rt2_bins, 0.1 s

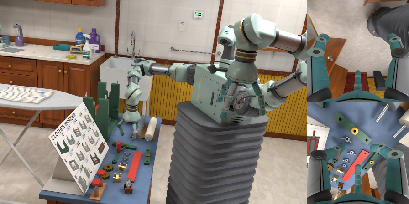R 371 -274 103, 0 -2 -100, -89 46 -1, 69, tips 0 -43 146, 37 21 146, -36 21 146. L 271 408 528, 0 0 -100, 0 -100 0, 142, tips 0 82 147, 71 -41 147, -71 -41 147. Base. Camera 848 1089 840, -38 -86 -35, -93 37 9

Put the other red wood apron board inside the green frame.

0 130 150 125 129 128 126 130 128 128 128 128 128 128 128 128 128 128 128 128 128 128 128 0 128 128 128 128 128 128 128 128 128 128 128 128
